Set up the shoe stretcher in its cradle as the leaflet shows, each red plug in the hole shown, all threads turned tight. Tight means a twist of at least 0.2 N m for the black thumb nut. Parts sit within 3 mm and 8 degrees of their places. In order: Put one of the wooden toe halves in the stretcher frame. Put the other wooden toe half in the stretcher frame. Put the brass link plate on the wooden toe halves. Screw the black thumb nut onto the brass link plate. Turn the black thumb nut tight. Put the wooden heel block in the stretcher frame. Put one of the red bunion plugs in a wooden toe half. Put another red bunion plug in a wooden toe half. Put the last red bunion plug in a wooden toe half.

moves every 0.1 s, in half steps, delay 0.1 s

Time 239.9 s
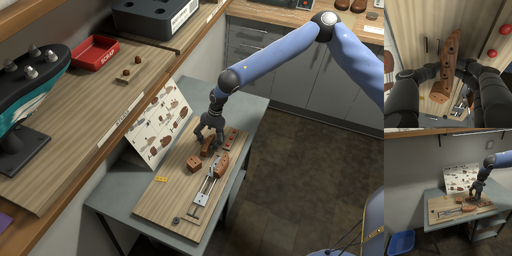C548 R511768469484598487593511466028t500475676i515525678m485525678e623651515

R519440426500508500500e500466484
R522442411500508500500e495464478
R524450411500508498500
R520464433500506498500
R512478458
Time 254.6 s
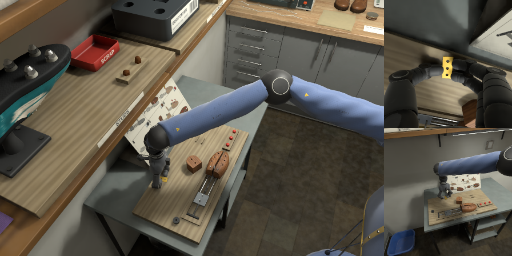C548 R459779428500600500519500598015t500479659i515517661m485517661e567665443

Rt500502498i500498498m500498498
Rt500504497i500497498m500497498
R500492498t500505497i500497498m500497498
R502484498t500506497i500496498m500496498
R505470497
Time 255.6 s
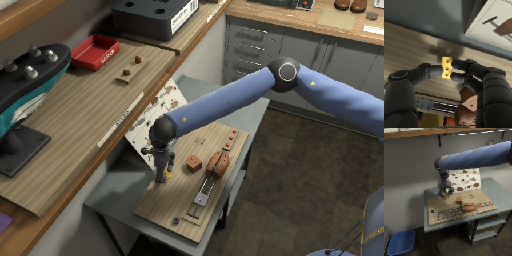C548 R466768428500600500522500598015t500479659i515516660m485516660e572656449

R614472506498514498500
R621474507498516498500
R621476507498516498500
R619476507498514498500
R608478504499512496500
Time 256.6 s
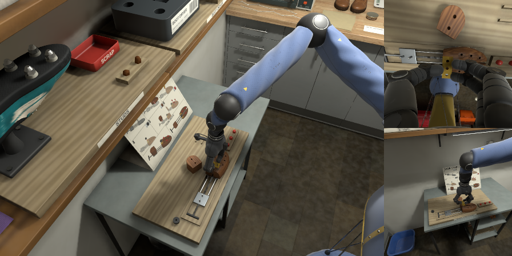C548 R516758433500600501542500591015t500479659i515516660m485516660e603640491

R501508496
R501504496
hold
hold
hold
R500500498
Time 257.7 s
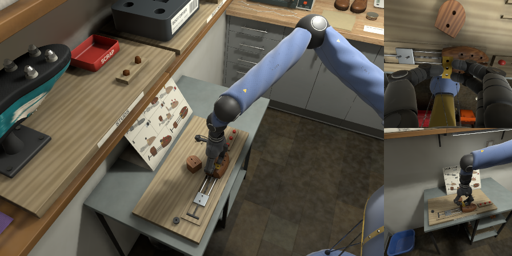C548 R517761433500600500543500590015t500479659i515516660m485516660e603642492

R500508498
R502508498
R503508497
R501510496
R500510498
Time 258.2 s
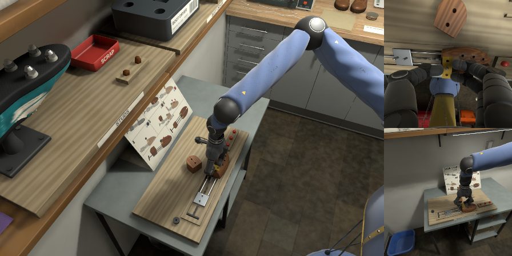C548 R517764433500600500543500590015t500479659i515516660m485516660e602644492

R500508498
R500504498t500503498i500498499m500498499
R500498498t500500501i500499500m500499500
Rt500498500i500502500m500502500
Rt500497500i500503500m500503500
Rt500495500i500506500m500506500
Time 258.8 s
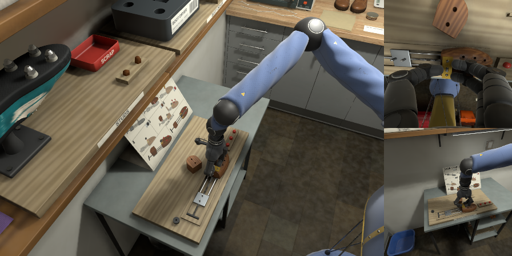C548 R517765433500600500543500590015t500479659i515516660m485516660e601645492

R503496497t500498500
hold
hold
hold
R500496498
R500492498
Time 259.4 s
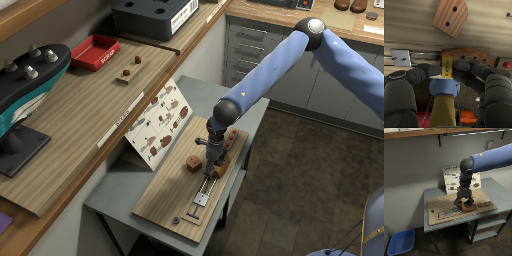C548 R517765433500600500543500590024t500476659i515522660m485522660e602645492

R501486496
R501476496500502500500
R497468493500504500500
R490468481500516500500
R479476466500532500500t500499500i500502500m500502500
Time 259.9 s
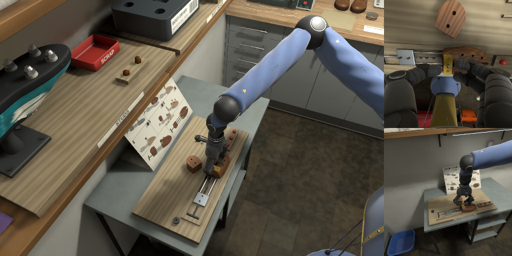C548 R516760432500600500546500589024t500476659i515522660m485522660e602643492

R466490451500548500500t500498500i500503500m500503500e463502457
R455504436500564500500e453496438
R449512427500574500500e441514433
R446516422500578500500e438536439
R446520424500580502500e442524429
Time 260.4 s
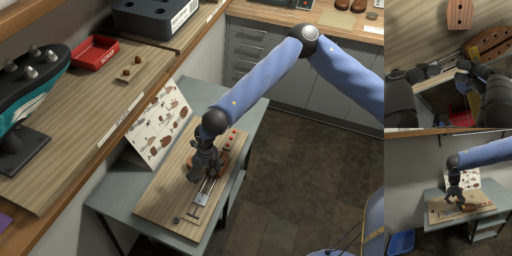C548 R505760416501600500586499551029t500474659i515525660m485525660e592643479

R446518424500580502500e447522426
R448516422500580502500e447534428
R447520420500580502500e450528421
R446520422500580502500e451532419
R446518422500578502500e454530414
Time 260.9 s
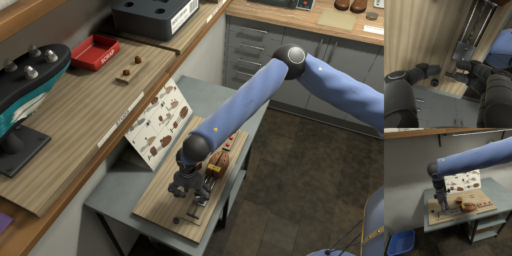C548 R489766395501600500597499476029t500474659i515525660m485525660e577650458

R452516432500570502500e461526417
R459512439500560502500e466536433
R471508456500546502500e474536453
R482506473502530502500
R491506486502514502500
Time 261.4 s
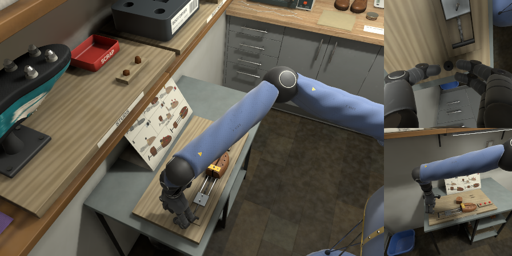C548 R478770380501600500569499427029t500474659i515525660m485525660e568657438

R499508494
R502508498
R502504498
R502502498
hold
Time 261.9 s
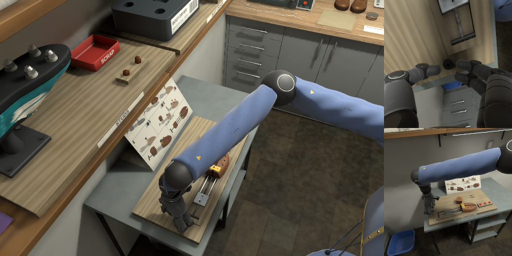C548 R477772379500600500566500425029t500474659i515525660m485525660e567660436

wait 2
R500500500
R502504500
R502512500
R502516500
R502518500
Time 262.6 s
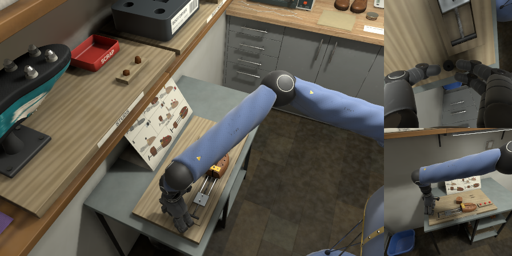C548 R477774379500600500566500425029t500474659i515525660m485525660e567661437

R502516498t500506500i500496500m500495500
R502512498i500495500
R502508498i500495500m500495500
Rt500503500i500495500m500495500
Rt500498500i500495500m500499500
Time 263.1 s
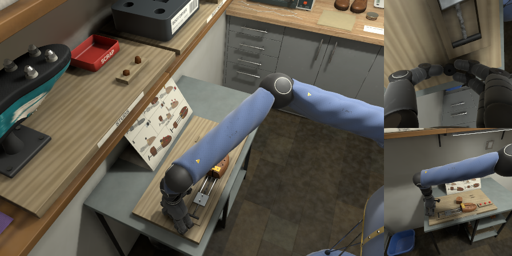C548 R477779379500600500566500425019t500479659i515521660m485521660e566663437

Ri500499500
Rt500500499i500499499m500498499
Rt500503498
Rt500502499i500500499
Rt500503499i500499499m500498499
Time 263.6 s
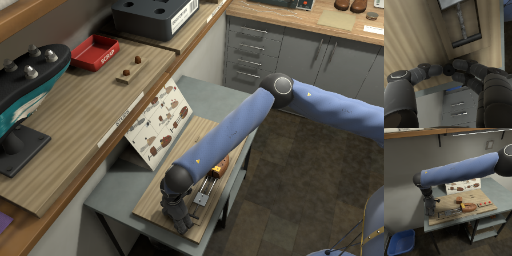C548 R477779379500600500566500425018t500478658i515519660m485519660e566663437

R502490498i500498499m500497499
R502482498t500503499i500497499
R502470500
R504462501500496500500t500503499m500497499
R510458509500482500500
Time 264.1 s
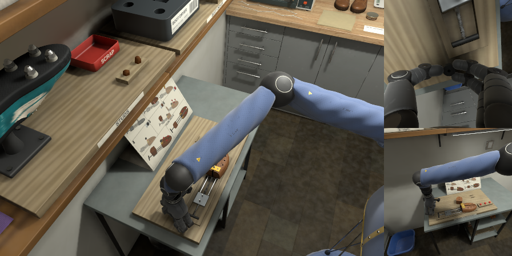C548 R478775379500600500566500425017t500479658i515518660m485518660e566661438

R516460520500466500500
R525470532500446500500i500497499m500497499
R534480541500432500500t500504498m500496498e524456530
R537484545500422498500i500496499
R538484548500418498500
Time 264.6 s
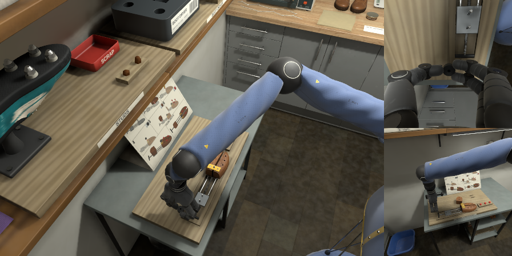C548 R483767386500600500590500457016t500479658i515518660m485518660e572650444

R540486548500418500500
R540488548500416500500
R540488548502416500500
R538486548502416498500e536452521
R538486548500416498500e535452516
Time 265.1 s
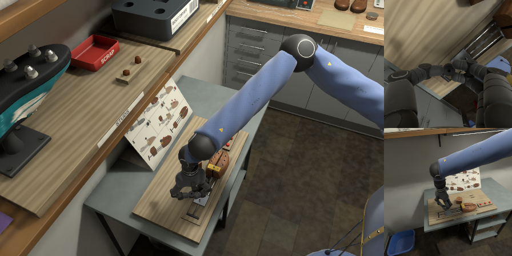C548 R493764400499600500594501535016t500479658i515518660m485518660e582637455

R538486548500418498500
R540486548500418500500
R540486548500416500500
R540486550502416500500
R538486548502416500500
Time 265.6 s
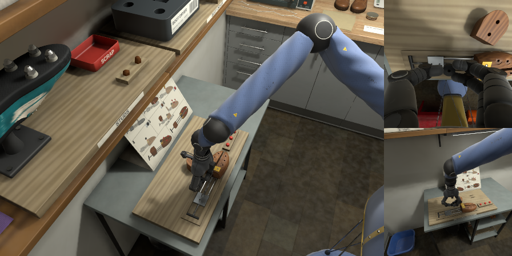C548 R504761414500600500540500592016t500479658i515518660m485518660e594623460

R538486548500416498500e537458500
R539488546500418498500e534464502
R534488541502426500500e528490531
R529490535502438500500e521518560
R520492527500456498500e511528558
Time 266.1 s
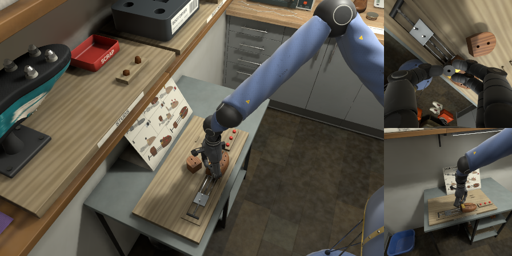C548 R514758428500600500464500593016t500479658i515518660m485518660e605613464

R515496516500472498500e503526540
R505500503502486498500e497520520
R503506497t500504499m500497499
R501506496t500503499i500497498
R500504498
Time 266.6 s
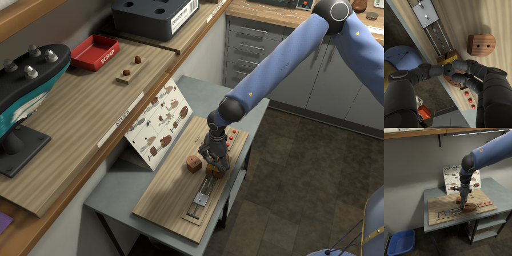C548 R517758432500600500443500582016t500479658i515518660m485518660e607618473

R500502498
hold
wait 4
R501498496
hold
hold
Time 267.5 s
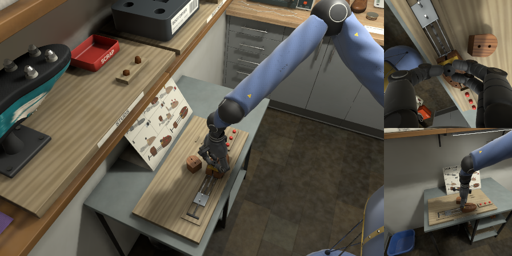C548 R517759432500600500443500582016t500479658i515518660m485518660e606619473

hold
R501498496
R501502496
R499508496
R501508496
R501506496
R501506496500500502500
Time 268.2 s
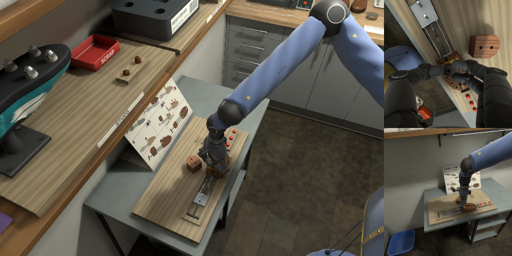C548 R517761432500600501443500582016t500479658i515518660m485518660e605620473

R500508498
R502510498i500497499
R501506496
R501500496
hold
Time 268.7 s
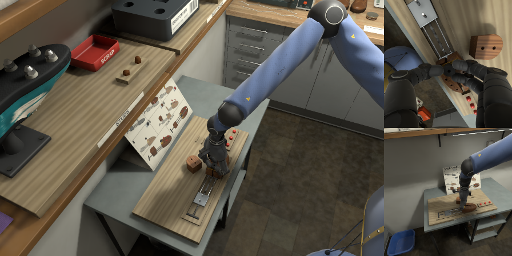C548 R517763432500600500443500582016t500480658i515518660m485518660e604621474

hold
R501498496500524500500t500505498i500495498m500495498
R499500496500550500500e490544537
R498500498498574500500
R498498498498592500500
R498500498500600500500
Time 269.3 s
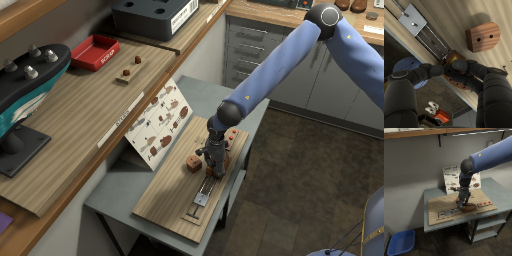C548 R517764431500600500474500596015t500480658i515518660m485518660e604627480

R498500498500600500500
R498498498500598500500
R500500498500598500500e492536519
R500500498498598500500
R500498498498598500500
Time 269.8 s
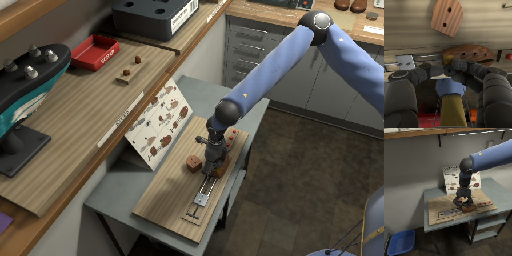C548 R516764432500600500562500578015t500480658i515517660m485518660e602637487

R500500500500596500500e491528512
R500500500500592500500e493512503
R500498498500586500500
R500498498500584500500
R502500500498590500500e495530513
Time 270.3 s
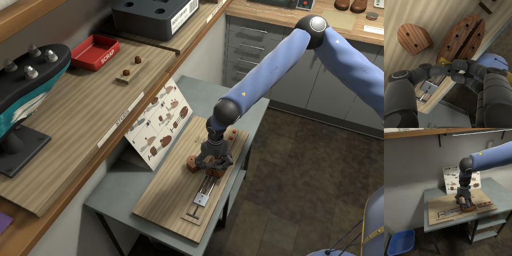C548 R516764432500600500600500501015t500480658i515517660m485517660e602643491

R502500500498596500500
R502500498500598500500
R502500498500596500500e493532513
R502500498500596500500
R502500498500598500500e495530511
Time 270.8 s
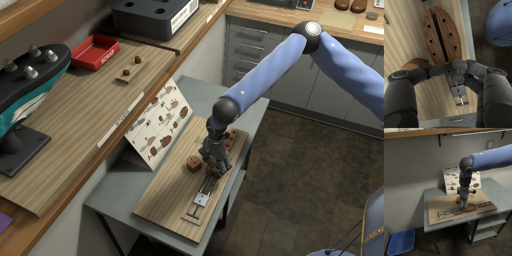C548 R516764432500600500564500423015t500480658i515517659m485517659e601650495

R502500498498598500500
R502498498498596500500e496528509
R503500497500596500500
R503500497500596500500
R503498497498594500500e496524507
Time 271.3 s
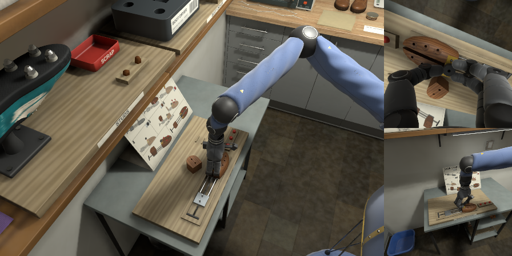C548 R517764433500600500476500403015t500480658i515517659m485517660e600657498

R503500497498590500500e498508502
R503500497500586500500e498504500
R503498495500586500500e498504500
R503500495500586500500e499488494
R501500496500584500500
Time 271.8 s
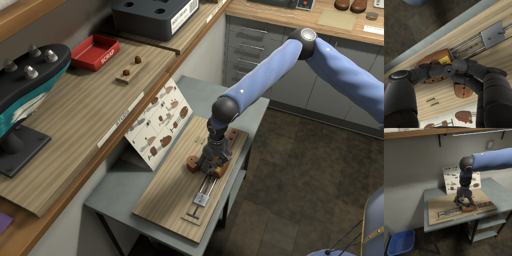C548 R517764432500600500411500455015t500480658i515517659m485517660e600659498

R501498496500578500500e500496498
R501500496498568500500e503466486
R501498496500538500500t500503499i500498499m500498499e506440475
R501496496500492500500t500501500i500499500m500499500e507448479
R500496498500450502500t500499500i500501500m500501500e505470487
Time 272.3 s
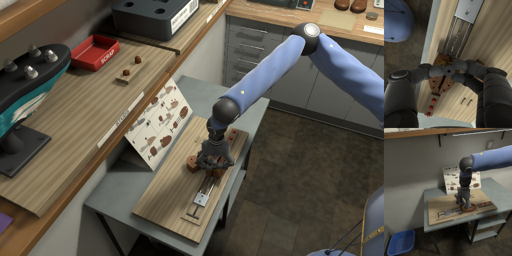C548 R517764432500600500401500517015t500480658i515517659m485517659e601650494

R500496500500420502500t500497500i500502500m500503500
R502496498502406500500t500496500i500504500m500504500e503478488
R500496498502402500500
R500494498502402500500t500499500m500502500e502472482
R500494502502404500500i500502500m500502500
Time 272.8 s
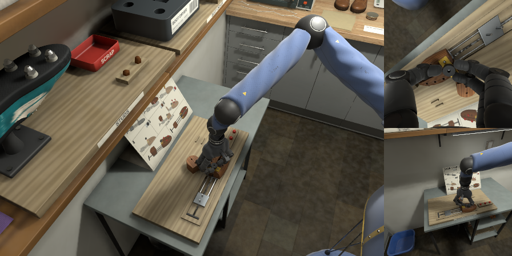C548 R517764432500600500415500448023t500476658i515521660m485521660e602642491

R500494500500404500500m500502500e500474482
R498496498500404500500
R498496498502404500500e499474477
R500498498502404500500t500499500
R498496498502404500500e500472473
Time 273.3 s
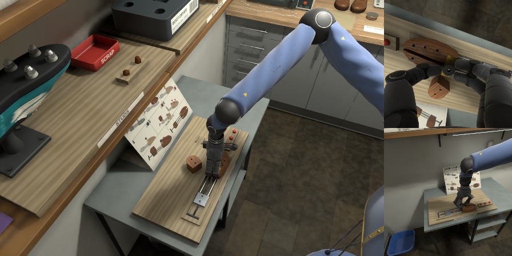C548 R517763433500600500491500400025t500476658i515523660m485523660e603633485

R498498498502402500500
R499496496502400500500e498472471
R498498498500400500500
R499496496500400500500e499472467
R501498496502398500500
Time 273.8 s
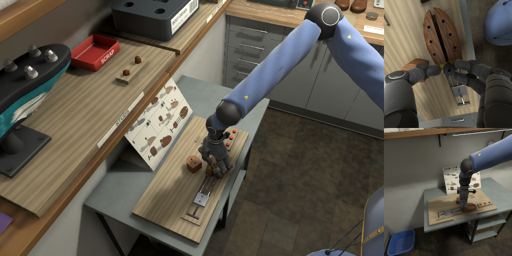C548 R516763432500600500575500434026t500475658i515523660m485523660e604624477

R501496496502398500500
R501496494500398500500e498472465
R501496496500400500500
R503498497502400500500
R503498497502398500500e499474459
